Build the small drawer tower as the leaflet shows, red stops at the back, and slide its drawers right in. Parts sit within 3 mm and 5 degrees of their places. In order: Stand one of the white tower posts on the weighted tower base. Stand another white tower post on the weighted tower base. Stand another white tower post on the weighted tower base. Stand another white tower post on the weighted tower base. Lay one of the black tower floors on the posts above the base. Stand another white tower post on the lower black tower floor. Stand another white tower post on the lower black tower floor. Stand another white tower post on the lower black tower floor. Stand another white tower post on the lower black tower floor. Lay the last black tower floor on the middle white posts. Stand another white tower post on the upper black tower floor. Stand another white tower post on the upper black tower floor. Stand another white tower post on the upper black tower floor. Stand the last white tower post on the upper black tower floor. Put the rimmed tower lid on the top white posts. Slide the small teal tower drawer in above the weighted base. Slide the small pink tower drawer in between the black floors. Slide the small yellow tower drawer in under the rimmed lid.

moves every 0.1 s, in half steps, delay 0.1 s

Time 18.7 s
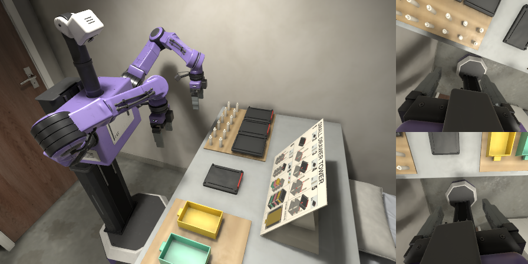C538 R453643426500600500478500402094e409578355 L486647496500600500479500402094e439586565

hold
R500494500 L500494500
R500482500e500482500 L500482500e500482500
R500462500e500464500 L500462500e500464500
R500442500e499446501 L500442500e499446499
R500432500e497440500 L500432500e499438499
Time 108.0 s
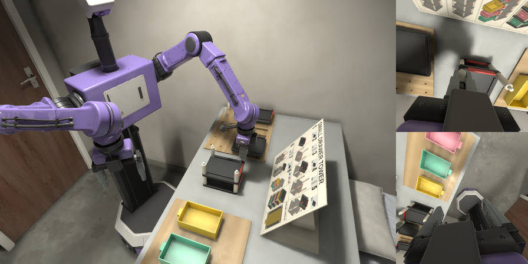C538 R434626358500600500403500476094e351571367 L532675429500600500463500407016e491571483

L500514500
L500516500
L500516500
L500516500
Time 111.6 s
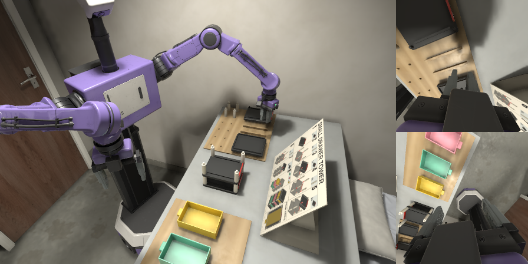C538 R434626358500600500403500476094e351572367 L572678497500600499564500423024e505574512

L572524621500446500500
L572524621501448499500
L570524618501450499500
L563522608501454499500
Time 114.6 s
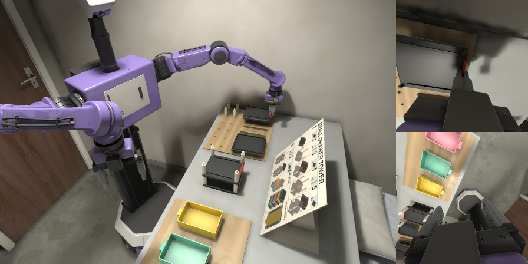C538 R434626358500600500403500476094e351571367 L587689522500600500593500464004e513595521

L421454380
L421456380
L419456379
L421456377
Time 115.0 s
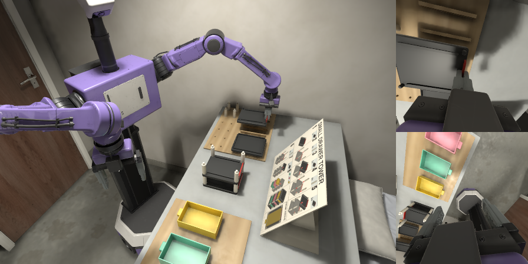C538 R434626358500600500403500476094e351571367 L575682504501600500593499464004e508579512

L419456376
L419458376
L421458377e446454444
L421458377
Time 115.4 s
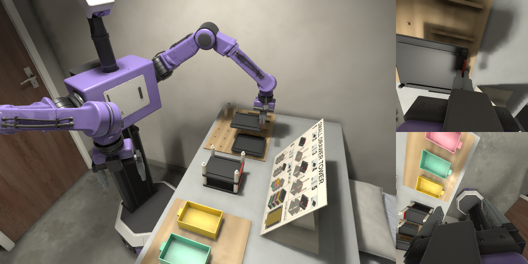C538 R434626358500600500403500476094e351571367 L564675485501600501593499464004e500570502

L421458377
L419458376
L419458376
L419458376
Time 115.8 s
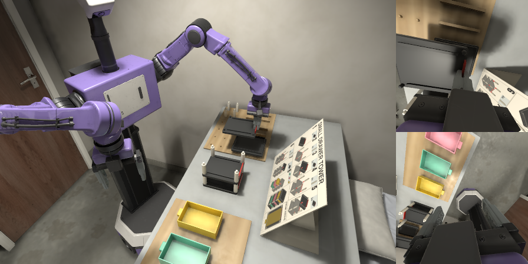C538 R434626358500600500403500476094e351571367 L552669467501600500593500464004e491564493

L421460375
L422462376
L422464376
L419466376
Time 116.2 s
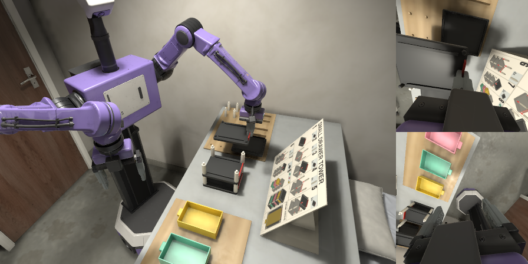C538 R434626358500600500403500476094e351571367 L541663448501600501593500464004e482561485

L419468376
L422476379
L437498401e479518465
L452520427e501522477
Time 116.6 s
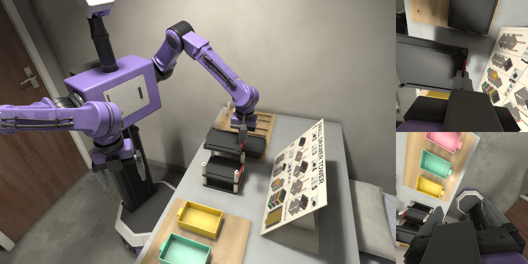C538 R434626358500600500403500476094e351571367 L530659429501600501593500464004e474561477

L474526459
L488518481
hold
hold
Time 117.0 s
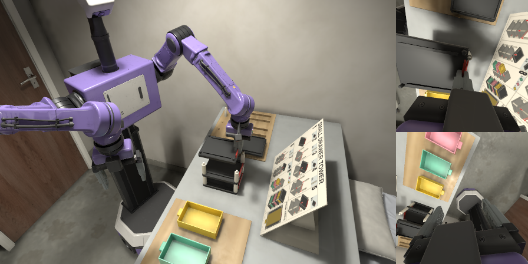C538 R434626358500600500403500476094e351571367 L525662422500600501593500463004e474564474

hold
hold
L506502483500500503500
L514506468
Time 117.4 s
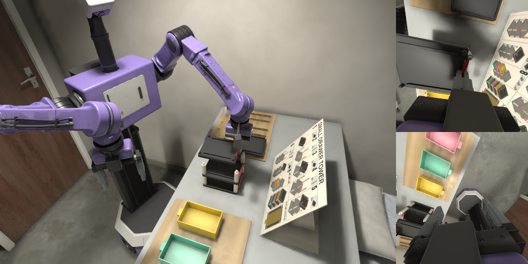C538 R434626358500600500403500476094e351571367 L525662422500600500593500463004e475565474

L516512458
L516516461500500503500
L510514472
hold
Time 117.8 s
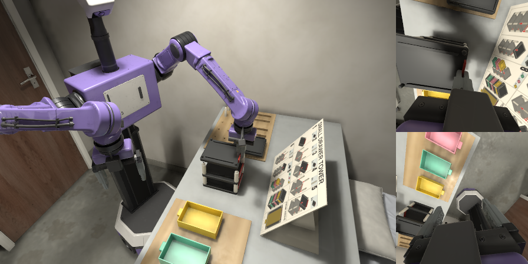C538 R434626358500600500403500476094e351571367 L527664417499600501593501464004e477569472

hold
hold
hold
hold
hold
